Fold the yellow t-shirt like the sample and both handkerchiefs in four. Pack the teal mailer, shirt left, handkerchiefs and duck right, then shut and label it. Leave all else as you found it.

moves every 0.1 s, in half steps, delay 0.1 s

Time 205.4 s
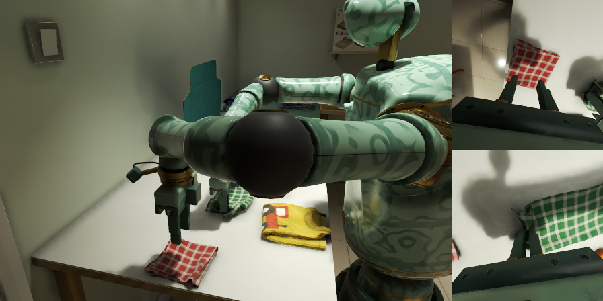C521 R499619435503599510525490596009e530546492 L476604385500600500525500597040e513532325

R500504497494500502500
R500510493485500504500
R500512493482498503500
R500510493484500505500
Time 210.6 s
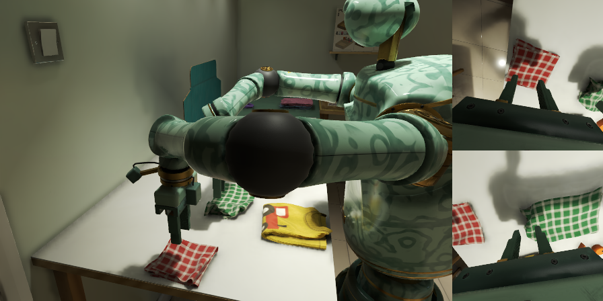C521 R496606433499600498525503597030e531540497 L476604385500600500525500597039e513532326

R510498517 L509500518
R515500524502500499496 L512502526500500500495
R518502531 L516502535
R520502537502500499496 L520504543500500500495
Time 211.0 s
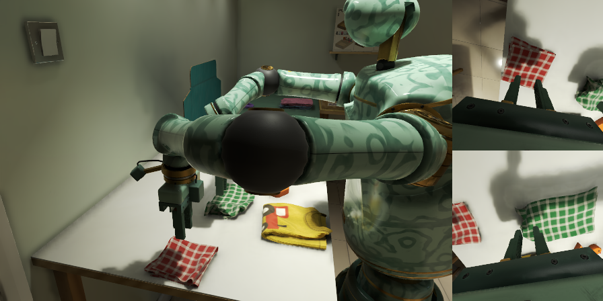C521 R498606437499600498525502597023e533539502 L478604390500600500525500597029e511532329

R524502542 L523506550
R526502545502500499495 L525508554503500500494
R526504545 L527508552
R524504542502500499496 L526508551500500500495
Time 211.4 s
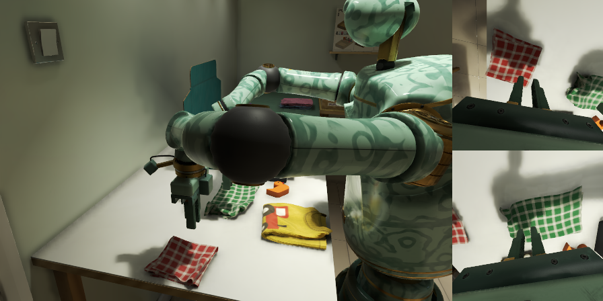C521 R503606446499600499525501597014e536539512 L482605400500600500525500597018e507533335

R524504539 L526510551500500500500
R524506539502500499500 L526512551500500500496
R526510538 L530514550
R526514538500500497497 L531514552
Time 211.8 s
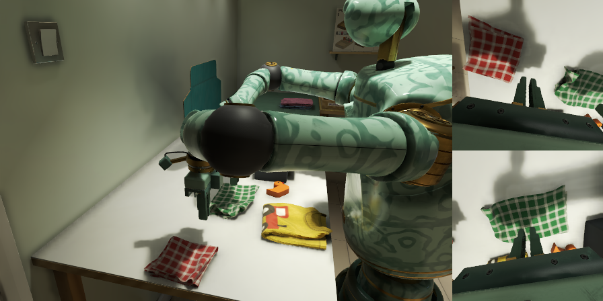C521 R508608455500600500525500597010e539539520 L488608412500600500525500597007e504535344

R526518538 L533516550
R524520535502500499495 L532518549500500500493
R520522530 L528522541e490510540
R516524525 L522522533e492510533
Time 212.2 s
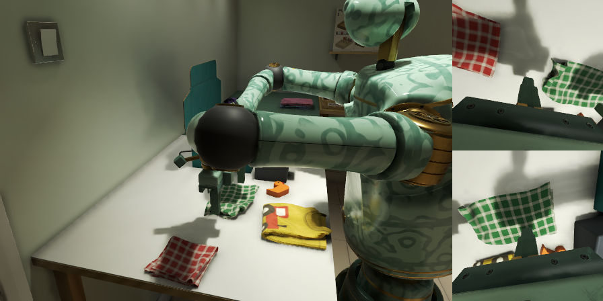C521 R512612462500600500525500597000e543541527 L494612422500600500525500597000e501537354

R513526518 L518522524e495512524
R510524513 L512520516
R508522507 L508520511
R505520504 L505518506
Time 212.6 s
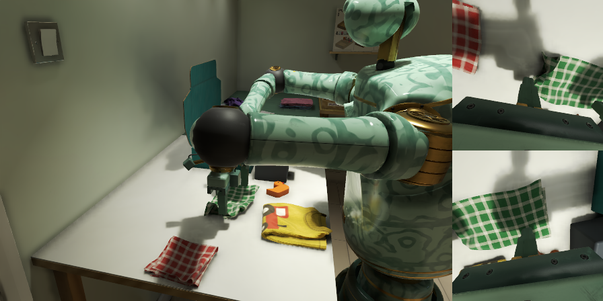C521 R515617466500600500525499597000e545544529 L497617427500600500525500597000e500540358

R502516503 L502512503
R501510502 L503506500
hold
hold
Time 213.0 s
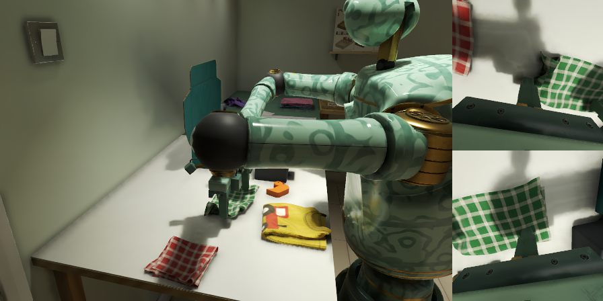C521 R515620466501600500525499597000e545546529 L498619427500600500525500597000e500541359

hold
R502502499498498501500 L501506502
R502506499 L504512505
Re502514503
L501502502503500500500
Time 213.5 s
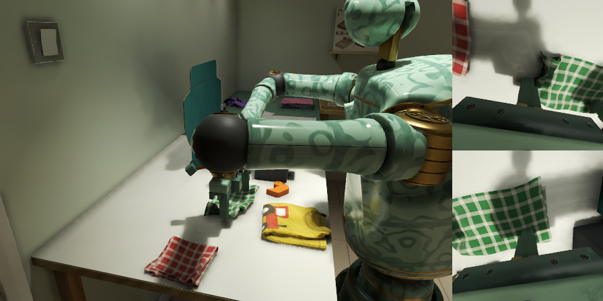C521 R515621466500600500524500597000e545548530 L498621428500600500525500597000e500542359

hold
L500500500500500500500
hold
hold
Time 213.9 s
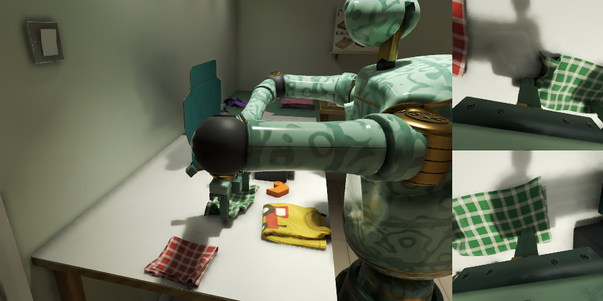C521 R515621466500600500524500597000e545548530 L498621428500600501525499597000e500542359

R502500499
R502506499 L502504499
R503512500500502500500 L502510499
R501510502 L500510500498500501500
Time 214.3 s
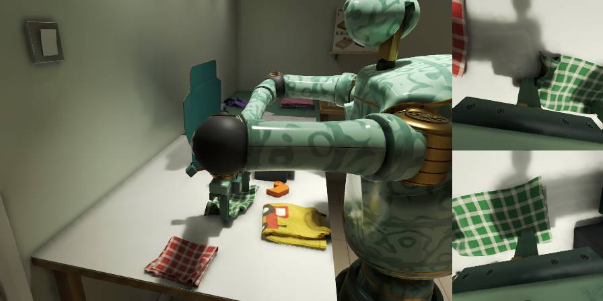C521 R515622466500600500524500597000e545549530 L498622428500600500525500597000e500543359

hold
L502502499
L502502499
hold
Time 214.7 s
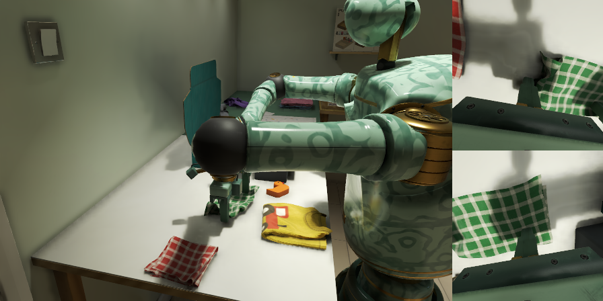C521 R515623466500600500525500597000e545549530 L498623428499600500525500597000e500543360

R500502500 L500504500
L502502499500498500500
L502502499500494500500
L502502496500488500500
L502502493500484500500
L504502492500478500500
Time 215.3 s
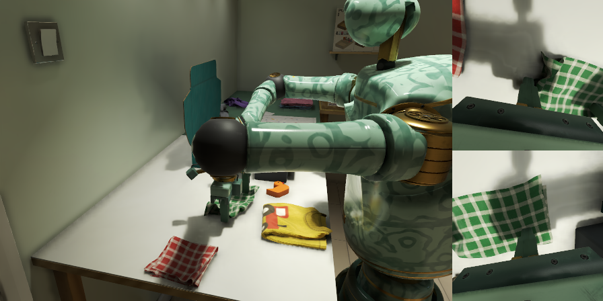C521 R515623466500600500525500597000e545549530 L498623427499600500518500598000e500544359

R501500502 L504502492499472498500
L506502491499468498500
R500502500 L507502490500464500500
L509502488498462501500
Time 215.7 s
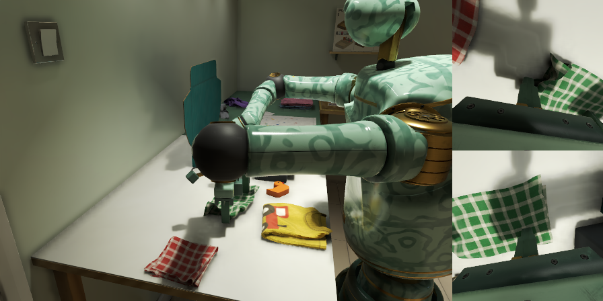C521 R515622466500600500525500597000e545549530 L499623426500600500499500600000e500545357

L509502488497462500500
L510502490499462498500
L512502489500460500500
L512502486500458500500
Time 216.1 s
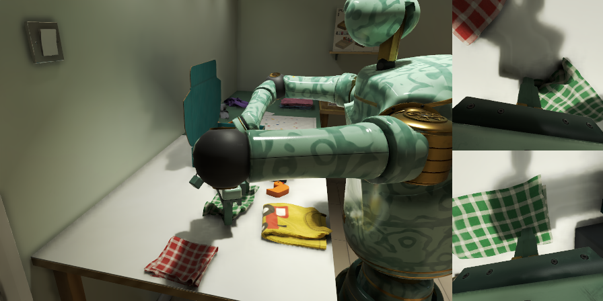C521 R515623466500600500525500597000e545549530 L501623424500600500471500596000e500547354

L513502488499458498500
L514502489499460498500
L514502489498460501500
L514502489498460501500
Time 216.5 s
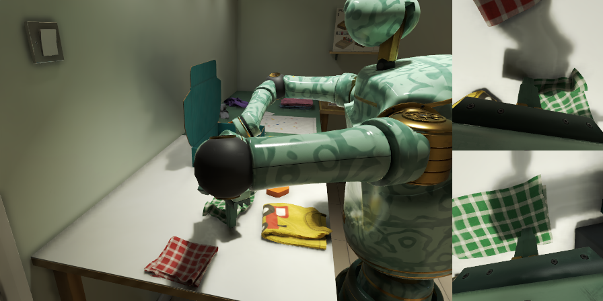C521 R515623466500600500525500597000e545549530 L503623422500600500444500583000e501549351

L516502491499462498500
L517502492499464498500
L517502492499466498500
L514502492500468500500
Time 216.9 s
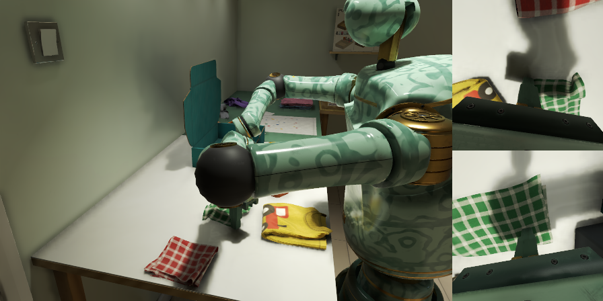C521 R515623466500600500525500597000e545549530 L506623420500600500424500565000e501551349

L514502492500470500500
L514502495499476498500
L509502496499480498500
L508502497500486500500
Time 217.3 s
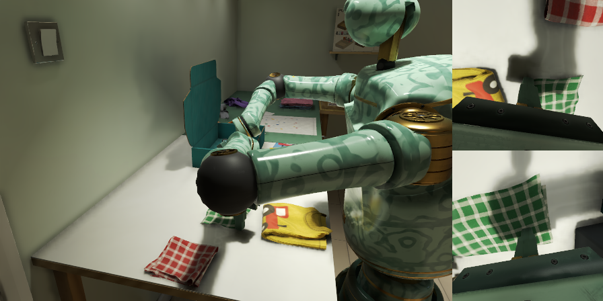C521 R515623466500600500525500597000e545549530 L509623419500600500413500549000e502553348

L506502498500492500500
hold
L502502499
hold
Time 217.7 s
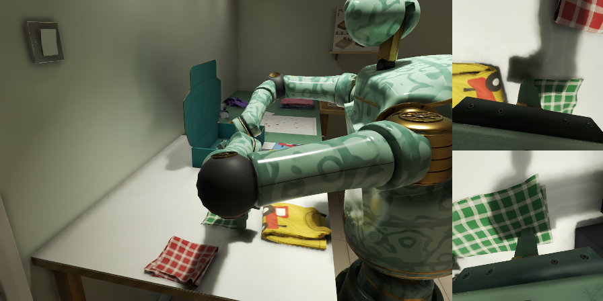C521 R515623466500600500525500597000e545549530 L509623418500600500410500545000e502553348

hold
L500494500
L500486500
L498476501
L496472501499498498514
L484472505499492498509
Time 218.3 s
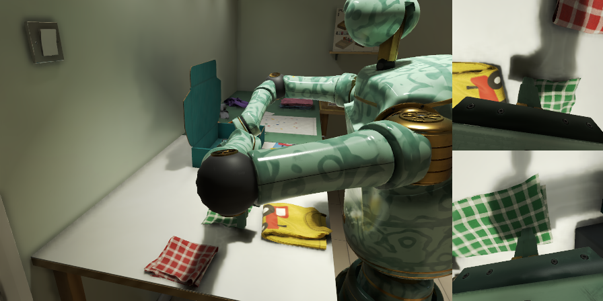C521 R515623466500600500525500597000e545549530 L509619419500600500410500544000e502551348

L470478513500488500514
L458484517500486500500
L448488521500486500506
L447494523500488500500
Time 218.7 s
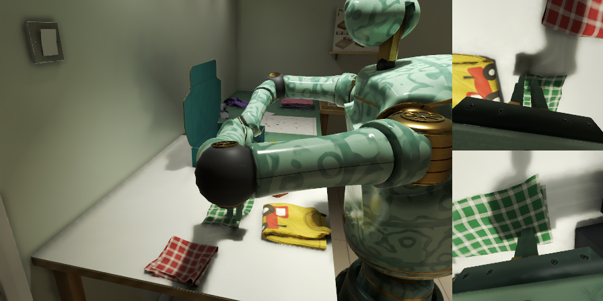C521 R515623466500600500525500597000e545549530 L502615421501600500407501536020e501549350

L450500523500488500504
L451508522500488503500
L453512520500490503500
L465516516500492500500
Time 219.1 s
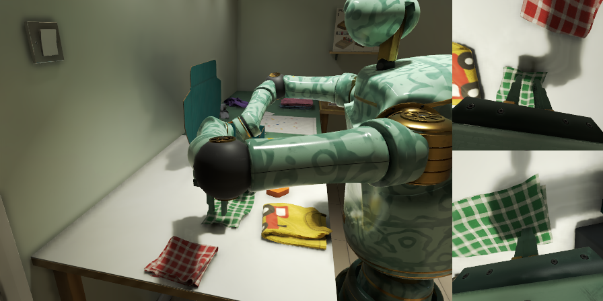C521 R515623466500600500525500597000e545549530 L491616426501600499404501528024e500550356

L478516511500494500500
L489516506
L494516502501500502503
L498510501
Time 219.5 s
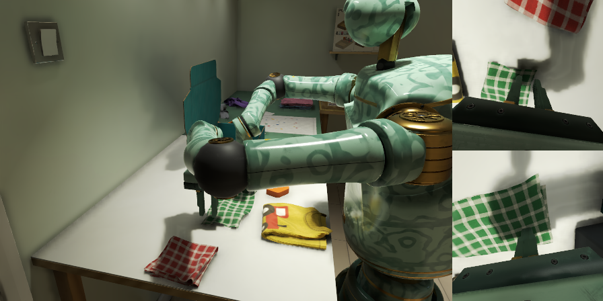C521 R515623466500600500525500597000e545549530 L487620428501600499403501525024e500552358

hold
hold
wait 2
L506498495
L513498490501498502500
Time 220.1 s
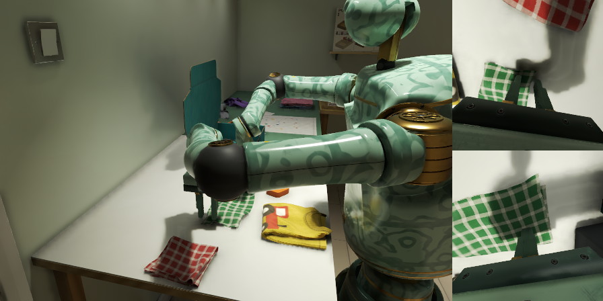C521 R515623466500600500525500597000e545549530 L487620428500600500403501525027e500553358

L514500489
L514504492
hold
hold
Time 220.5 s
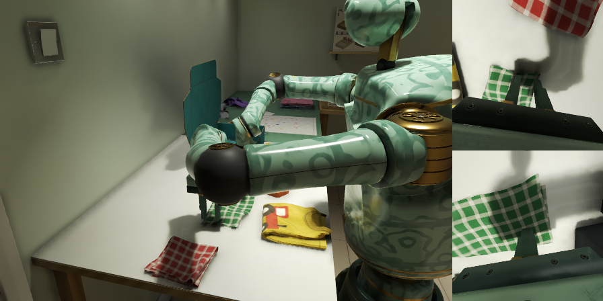C521 R515623466500600500525500597000e545549530 L490621426500600500403500524027e501553356

hold
L502504499
L502510499
L502516499500502500500
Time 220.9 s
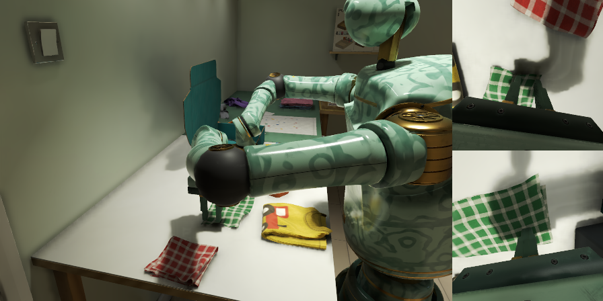C521 R515623466500600500525500597000e545549530 L490622426500600500403500524027e501554356

L500516500500502500497
L500512500500500500508
L502512499499500498515
L502510499
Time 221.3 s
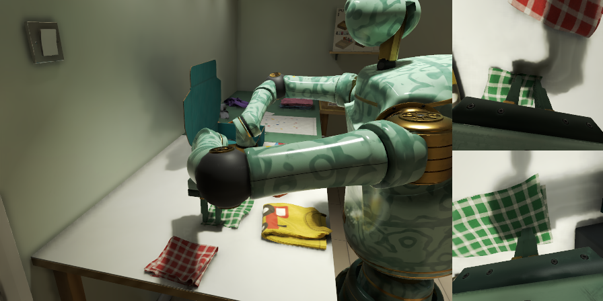C521 R515623466500600500525500597000e545549530 L490623426499600500403499525040e501554356

L499508498499500498490
L499506498500500497490
L502506499500500497493
hold
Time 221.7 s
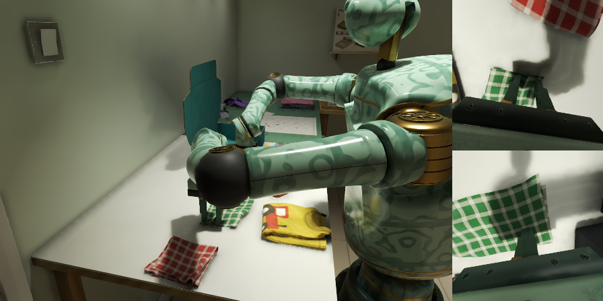C521 R515623466500600500525500597000e545549530 L489623426500600500403500525024e501554356

hold
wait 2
L503506498500500500495
L503506498500500503500
L503506498500500503496
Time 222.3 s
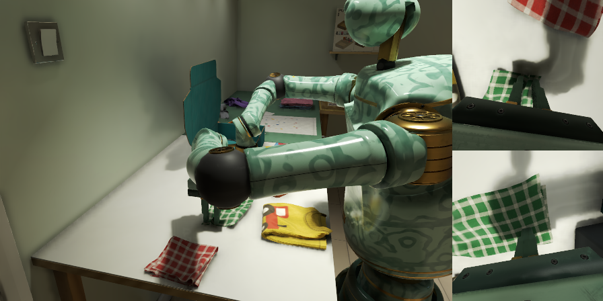C521 R515623466500600500525500597000e545549530 L489623426498600501403498525019e501554355

L504506499
L503506498
hold
L503506498500500500496
hold
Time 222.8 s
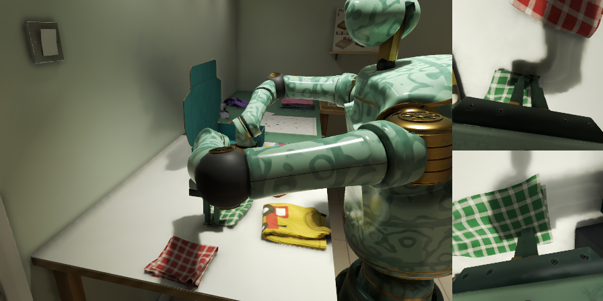C521 R515623466500600500525500597000e545549530 L490623426498600500403498525011e501554355

L503506498500500500497
hold
L502506499500500500503
hold
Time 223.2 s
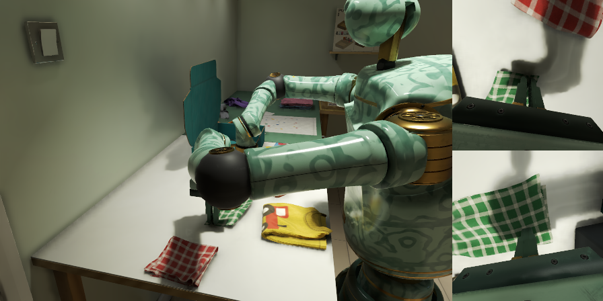C521 R515623466500600500525500597000e545549530 L490623426498600501403498525006e501554355

L503506498500500500497
hold
L502506499500500500505
hold
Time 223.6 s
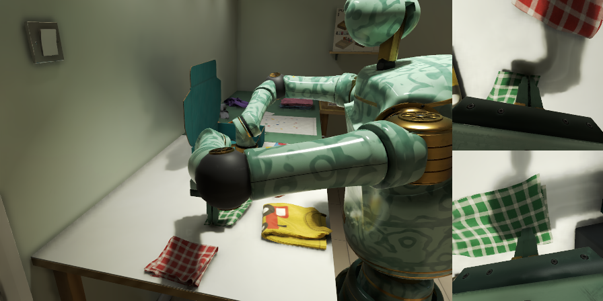C521 R515623466500600500525500597000e545549530 L490623426498600501403498525002e501554355

L502506499500500500495
hold
L502504499
hold
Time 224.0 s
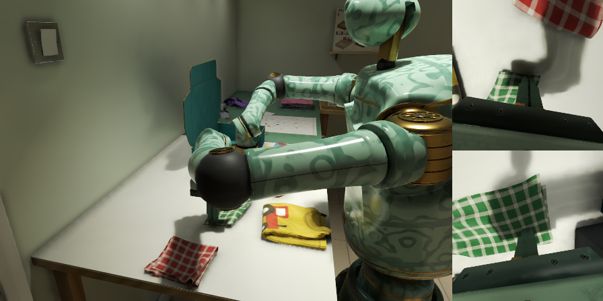C521 R515623466500600500525500597000e545549530 L491623426498600501403498525002e501554355

L502506499
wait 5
L502502499
L502496499499500498500
L503490500
L502484503500500497500
L504480505499500496500
L504478505
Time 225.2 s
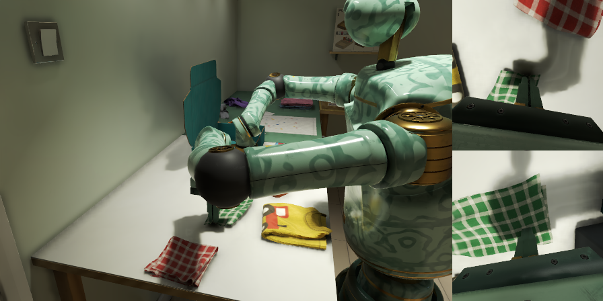C521 R515623466500600500525500597000e545549530 L491621426499600500403499525002e501553355

L504476509
L507476512
L509478516
L510480517
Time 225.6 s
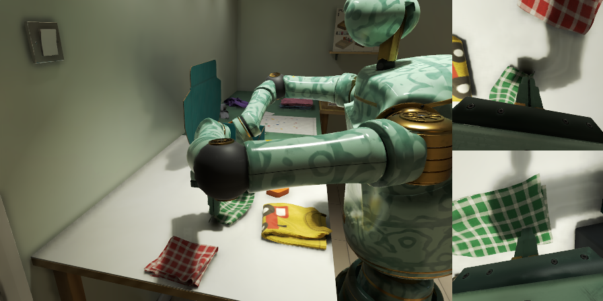C521 R515623466500600500525500597000e545549530 L492616428500600500403500525002e500550357

L509482518
L508484517
L507488512
L505492506
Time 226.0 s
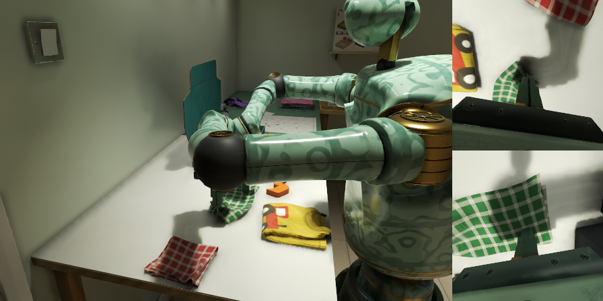C521 R515623466500600500525500597000e545549530 L494612432500600500403500525002e500549360

L502496503
hold
hold
hold
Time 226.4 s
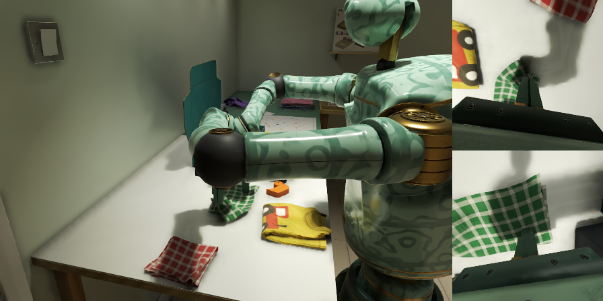C521 R515623466500600500525500597000e545549530 L494612433500600500403500525002e500549361

hold
R500496500
R500490500500498500514
R498482501500494500506
R498476501500492500500
R497476502500486500496
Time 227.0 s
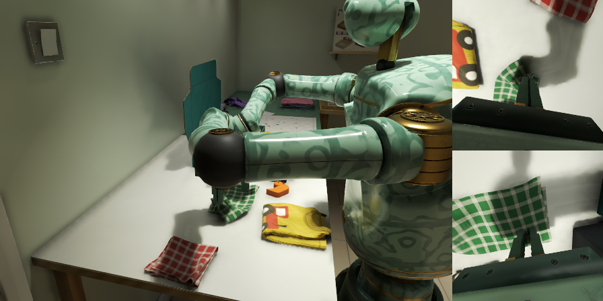C521 R515619466500600500522500598002e545547530 L494612433500600500403500525002e500549361

R495480504500478500500
R492484506500470500500
R492486509500464500504
R490488510500462500500
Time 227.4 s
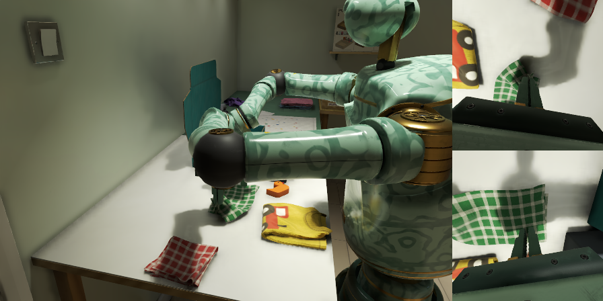C521 R513615468500600500498500600010e546546531 L494612433500600500403500525002e500549361

R488488511500462500500
R488490511500462500500
R488492511500462500504
R488494514500462500500
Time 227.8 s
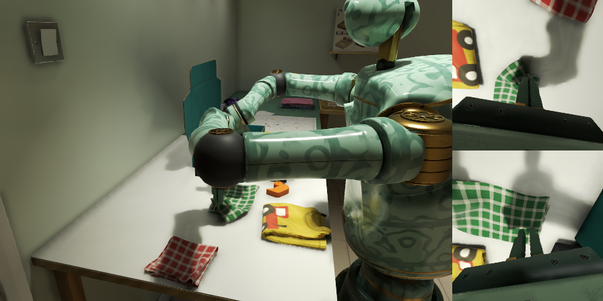C521 R510614471500600500470500595014e547547532 L494612433500600500403500525002e500549361

R487494512500464500500
R487496512500464500500
R488498511500462500503
R487498510500462500500
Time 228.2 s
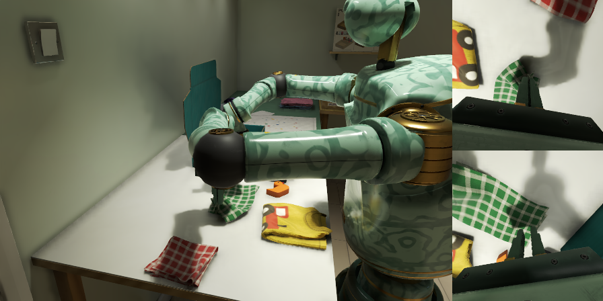C521 R508613473500600499448500585017e548549533 L494612433500600500403500525002e500549361

R487500510502462499500
R484500509500462500500
R484502509500462500503
R486502511500462500500
